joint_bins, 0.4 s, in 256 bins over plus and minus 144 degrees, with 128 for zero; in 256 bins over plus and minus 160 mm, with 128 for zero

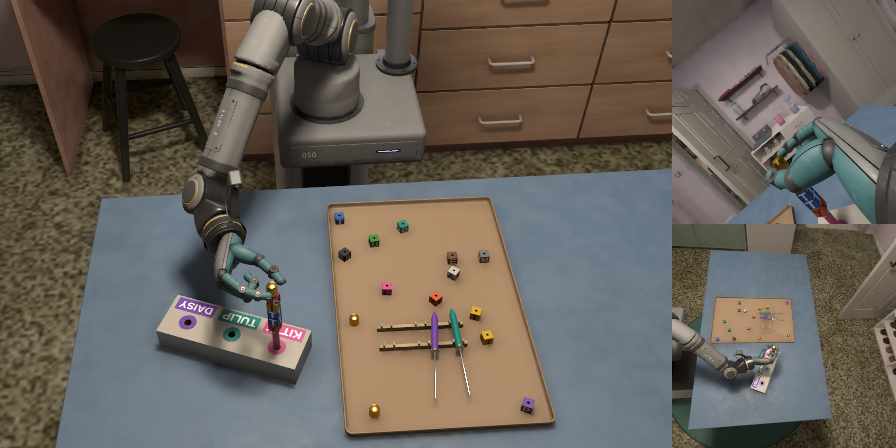R joints 21 45 -9 89 -54 -63 128, 655 -119 1019, 57 82 -4, 82 -57 2, 10, tips 12 23 104, 13 56 105, 6 37 58. Torso joints 515. Base. Camera 1356 -87 1852, -70 6 -71, 8 100 0

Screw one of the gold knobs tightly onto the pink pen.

130 134 128 117 121 123 134 34 128 128 128 128 128 128 129 128 129 128 128 128 128
